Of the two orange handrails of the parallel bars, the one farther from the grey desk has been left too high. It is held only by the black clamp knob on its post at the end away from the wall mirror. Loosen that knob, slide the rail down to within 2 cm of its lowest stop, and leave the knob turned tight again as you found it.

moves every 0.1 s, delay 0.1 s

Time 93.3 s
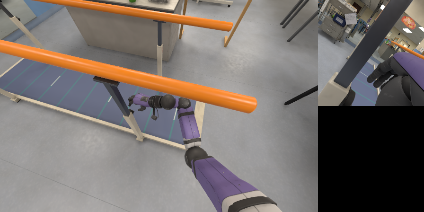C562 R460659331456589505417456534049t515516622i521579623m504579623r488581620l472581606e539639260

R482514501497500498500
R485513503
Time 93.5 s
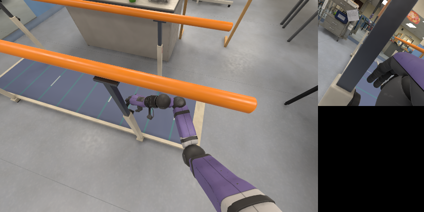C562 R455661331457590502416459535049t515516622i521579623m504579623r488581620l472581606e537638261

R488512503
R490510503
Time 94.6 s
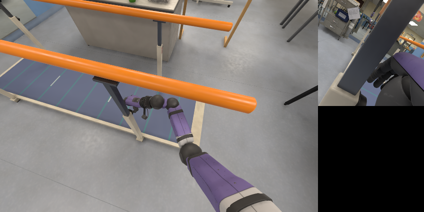C562 R451666333454589503417456534050t516514622i521579623m504579623r488581620l472581606e536639259

R499514496506501517500
R497512498506501518500
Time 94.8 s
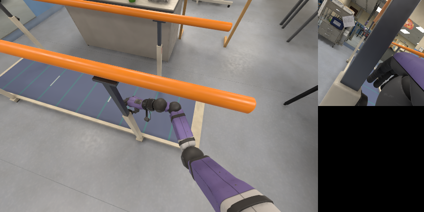C562 R451667332445583507422446533048t515516621i521579623m504579623r488581620l472581606e538641256

R495511499506500519500
R492510500507500519500
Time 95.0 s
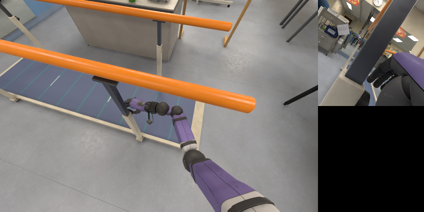C562 R452669332436576510429437531048t514516621i521579623m504579623r488581620l472581606e539642255

R490508501507501519500
R488505502507502519500
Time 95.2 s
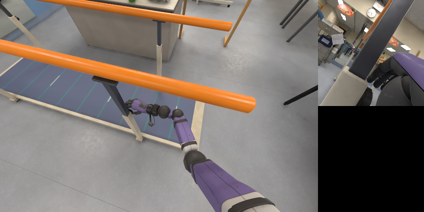C562 R452670332427568513437427528051t513514622i521579623m504579623r488581620l472581606e539641255

R485503503506502518500t501505500
R484500504505501514500t502506500
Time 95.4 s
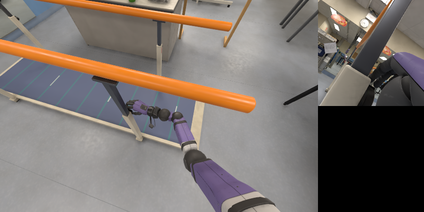C562 R450671332420558517447419526052t512513622i521579623m504579623r488581620l472581606e538640258

R484497504503501509500t503507500
R487495503502500505500t504509499
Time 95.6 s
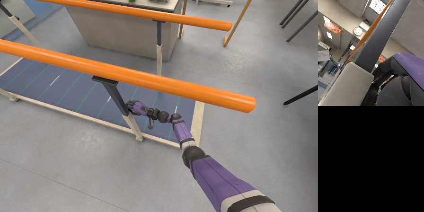C562 R449672333416551519453415524053t512511623i521579623m504579623r488581620l472581606e537638261

hold
Rt505512499
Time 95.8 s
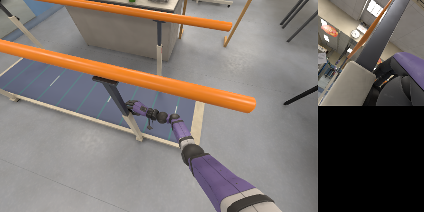C562 R448672333415550519455414524054t512510623i521579623m504579623r488581620l472581606e537638262

Rt505513498
R492496501t505509499i500505500m500505500r500505500l500505499
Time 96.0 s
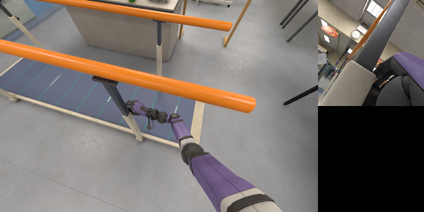C562 R448672333415550519455414523054t513510623i521579623m504579623r488581620l472581606e537638262

R496502500500500501500t506499500i500512499m500514500r500513500l500512496
R501507499500500500500t507494500i500517498m500518500r500515500l500512496
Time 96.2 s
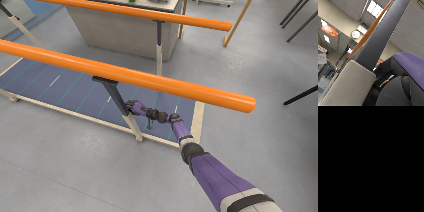C562 R448672333415550519455414523058t514511622i521584623m504584623r488585620l472586605e537638263

R508507497499500499500t506491500i500514498m500514500
R519503496t501488500r500508499l500506497
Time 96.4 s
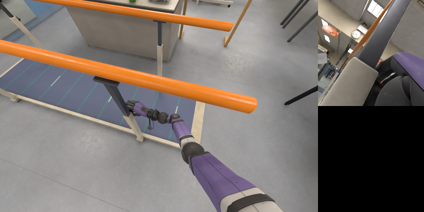C562 R449674333416550519454414524075t519506623i521595621m504596623r487595620l472593603e539638262

R527495493500500499500t497491499
R529487491502500499500
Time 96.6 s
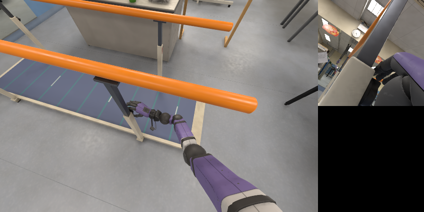C562 R455673332416551519453415524084t518499623i521598621m504598623r487598619l472596601e541640259

R532484485506501497500r500501500
R534483481510504495500t498499500
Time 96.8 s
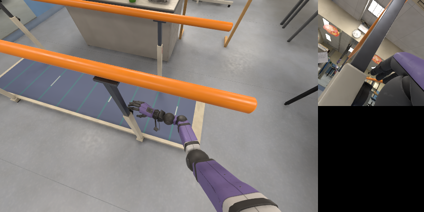C562 R461670329417552521452415521086t516497622i521598621m504598623r487599619l472597601e545643252

R527479477510508497500
R516472476507512500500
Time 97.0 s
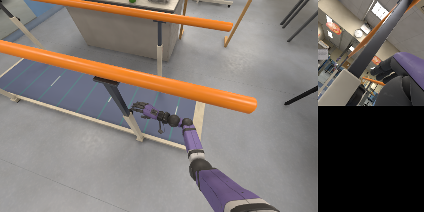C562 R468666325420553530450415517086t515497622i521598621m504598623r487599619l472597601e547647240

R506466476505515503500
R502463475504517506500
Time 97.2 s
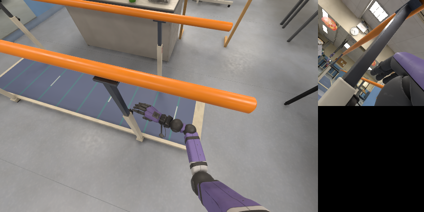C562 R470659321423551539453414519087t515497622i521598621m504598623r487599619l472597601e547649227

R500462475503518507500
R499462477503518507500
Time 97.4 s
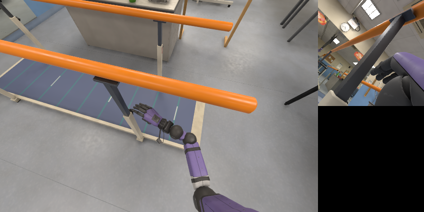C562 R470651316427546550460411523087t515497622i521598621m504598623r487599619l472597601e549650213

R499462479503518507500
R500462482503518507500
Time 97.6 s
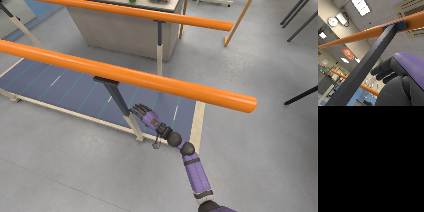C562 R470643312432542560467409526087t515497622i521598621m504598623r487599619l472597601e553648204

R501463484503518505500
R502464487504518504500
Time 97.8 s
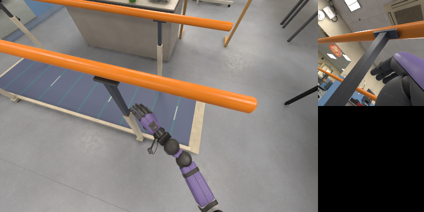C562 R470636308438539568474408529087t515497622i521598621m504598623r487599619l472597601e560647200

R502465489504517503500
R502466490505518502500
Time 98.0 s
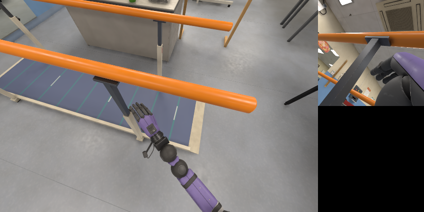C562 R471628306446535576480406529087t515497622i521598621m504598623r487599619l472597601e565647202

R502466490505518502500
R501465491504519502500
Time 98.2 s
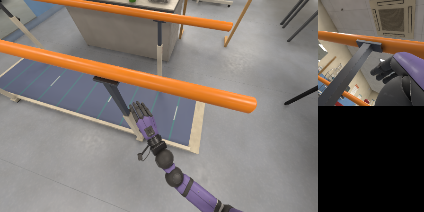C562 R472621304456532584485405528087t515497622i521598621m504598623r487599619l472597601e566647208

R501464491504519502500
R500463491504519501500
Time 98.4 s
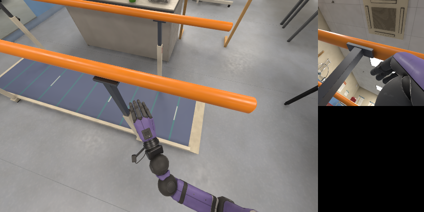C562 R473613302466529590490404527087t515497622i521598621m504598623r487599619l472597601e562649213

R500461492504519501500
R499456494504520501500
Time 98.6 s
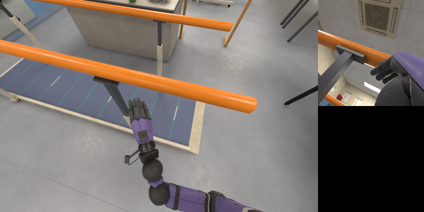C562 R474605300478526594494403526087t515497622i521598621m504598623r487599619l472597601e553650217

R499452498504518500500
R499450504503515500500
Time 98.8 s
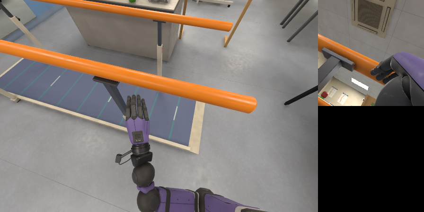C562 R474595299491524597498403524087t515497622i521598621m504598623r487599619l472597601e541649219

R501454513502512500500
R503465525502508500500
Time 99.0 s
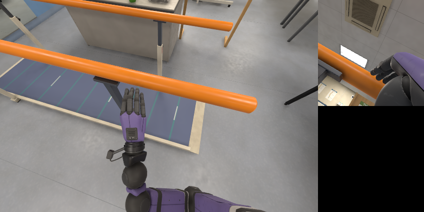C562 R474585302500522597500403522087t515497622i521598621m504598623r487599619l472597601e530648221

R503477533502505500500
R504491537
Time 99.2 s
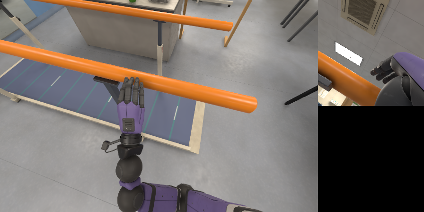C562 R475580309504521598501402521087t515497622i521598621m504598623r487599619l472597601e524646224

R503500536
R503505534
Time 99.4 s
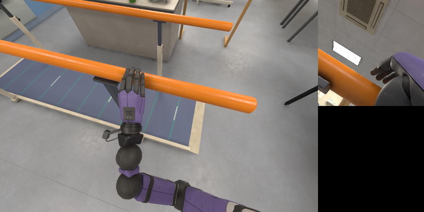C562 R476579316504521598501402521087t515497622i521598621m504598623r487599619l472597601e523646227

R502505527
R501503514
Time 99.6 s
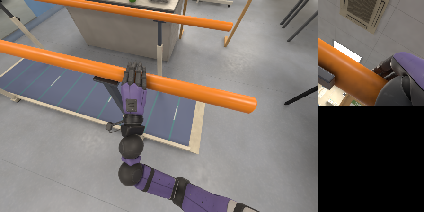C562 R476581323504521598501402521087t515497622i521598621m504598623r487599619l472597601e523646229

hold
R500500499
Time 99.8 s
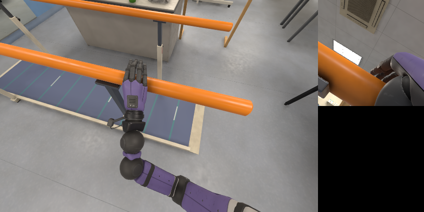C562 R476583324504522597500402522093t517490621i521598621m504598623r487599619l472597601e524646229

hold
Rt495512502
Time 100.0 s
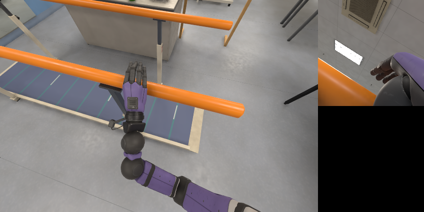C562 R476583323504521598500402521093t519485620i521598621m504598623r487599619l472597601e524646229

Rt495508502i500494501m500493500r500493500l500495502
Rt496508502i500489502m500488500r500488500l500491504
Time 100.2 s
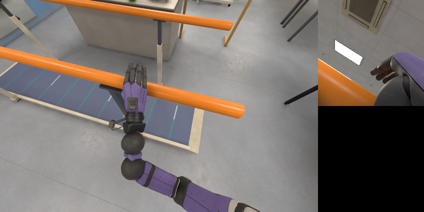C562 R476584323504521598500402521093t519485620i521597621m504597623r487598619l472596601e524646229

Rt496508502m500488500r500488500
Ri500490501m500488500r500488500l500493503
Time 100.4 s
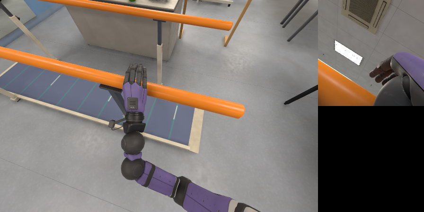C562 R476583323504521598500402521090t519483620i521589623m504588623r487589619l472590604e525646229

Rt496509502i500492500m500490500r500490500l500491503
Ri500493500m500495500r500495500l500496501
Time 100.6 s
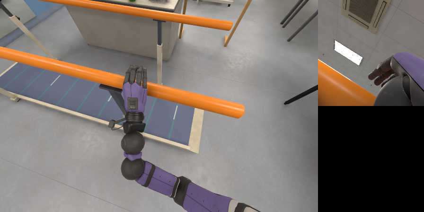C562 R476583323504521598500402521085t519483620i521584623m504582623r487583620l472586605e524646229

Ri500499500m500499500r500495500l500495501
Rt496517504i500497501m500500499r500496500l500496501
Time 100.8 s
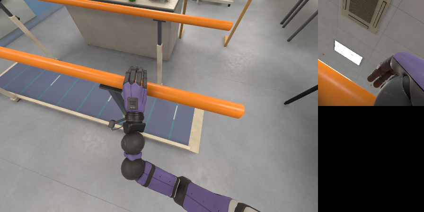C562 R476583323504521598500402521082t519483619i521581623m504580623r488580620l472583606e524646229

Ri500497500m500499500
Rm500499500
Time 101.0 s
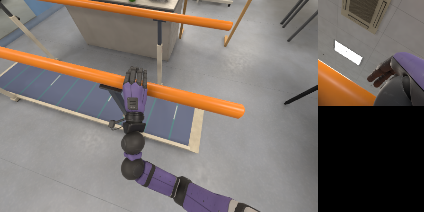C562 R476584323504521598500402521081t519484620i521580623m504580622r488577620l472580607e525646229

Rt496517503
hold
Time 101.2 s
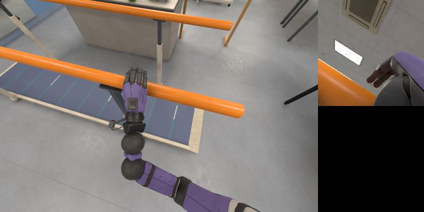C562 R476584323504521598500402521078t520485621i521578623m504579623r488577620l472579607e525646229

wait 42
R500488506
R500498507
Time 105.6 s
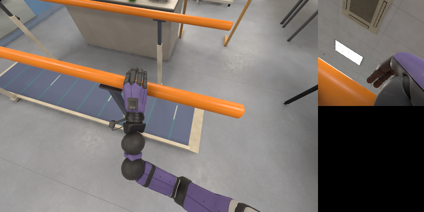C562 R476584323504521598500402521077t520486621i521578623m504579623r488577620l472579607e525646229

R500510508501499502500
R501520509t497513502
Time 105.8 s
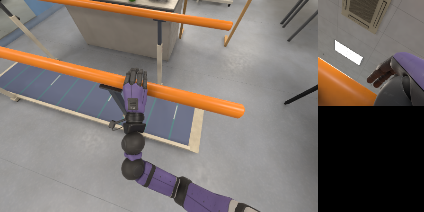C562 R476586323504521598500402521074t518489622i521578623m504579623r488577620l472579607e527647228

R501523509t498514502i500499500
R501520509t497515502m500499500
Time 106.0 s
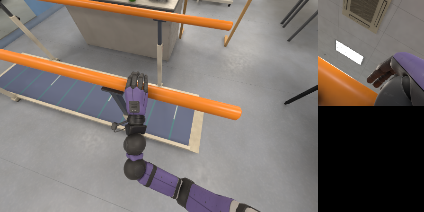C562 R476593323503522598500402522074t519490622i521578623m504579623r488577620l472579607e530647227

R500517509t497517502i500498500
R500512510t497518501i500498500
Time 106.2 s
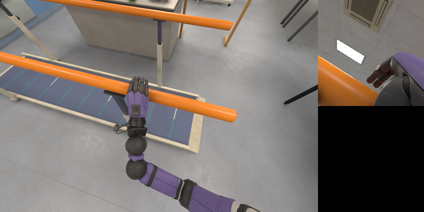C562 R476599323503522598500402522073t519490622i521577623m504579623r488577620l472579607e532648226

R500508510t497519501i500497500m500499499
R500506510t497519501m500498499
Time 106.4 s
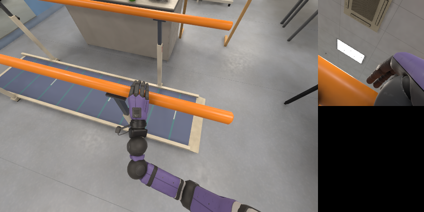C562 R476603323503522598500402522068t518494623i521576623m504578623r488577620l472579607e533648226

R500509509t498516501i500497500
R501506506t498514500
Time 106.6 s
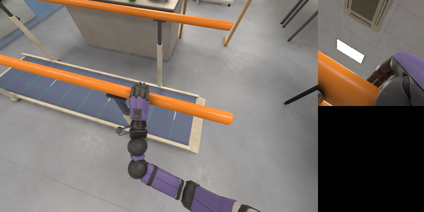C562 R476605324503521598501402521059t517502623i521574623m504577622r488577620l472579607e534648225

Rt500523496i500485498m500487499r500493500l500493501
R501499500501500500500t500522496i500485498m500486499r500487500l500487501
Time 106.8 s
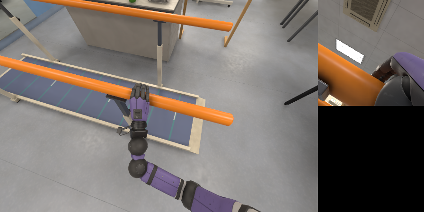C562 R476606325503521598501402521051t516508624i521572623m504576622r488577620l472579607e534648225

Rt498503499i500508500m500504501r500499500l500502500
Rt497503500r500508500l500507499
